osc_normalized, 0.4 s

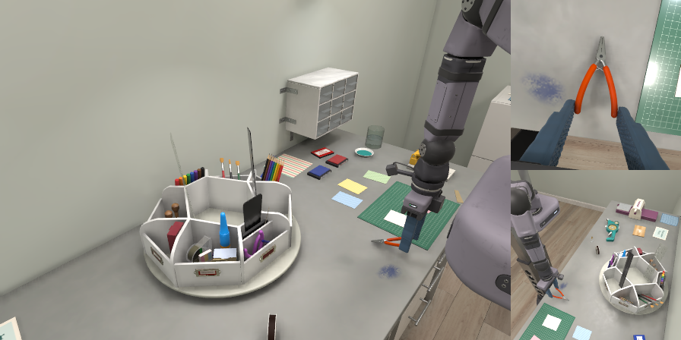R 277 -233 60, 0 0 -100, 1 -100 0, 54. Camera 110 521 666, 61 -62 -50, -72 -70 -1

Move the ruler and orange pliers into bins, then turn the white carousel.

[0.283, -0.002, 0.264, 0.009, 0.004, -0.002, 0.15]
